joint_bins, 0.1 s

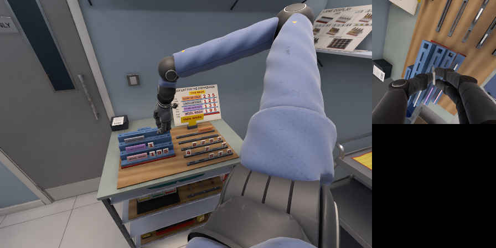R joints -19 117 16 129 -59 -2 -26, 630 -502 1051, 35 -6 -94, -91 22 -35, 0, tips 0 -12 176, 15 10 178, -15 12 177. Torso joints 680. Base. Head -51 33. Camera 108 -80 1515, 52 -65 -56, -78 -62 0

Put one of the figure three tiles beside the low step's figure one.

119 137 133 124 126 138 151 0 128 128 128 128 128 128 128 128 128 128 128 128 128 128 128
